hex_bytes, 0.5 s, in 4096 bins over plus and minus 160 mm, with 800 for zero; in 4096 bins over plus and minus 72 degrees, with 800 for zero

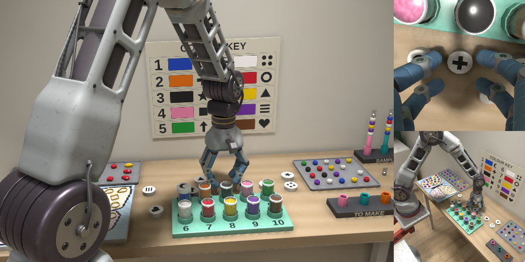R 57 495 847, 1 100 0, -97 1 -24, 37, tips 18 -26 146, 18 27 147, -18 27 146, -18 -27 146. Camera 537, -1 39 92, 100 3 0

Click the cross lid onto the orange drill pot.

80380B963800800800D0580485C80180078D8008007A57FF800858801
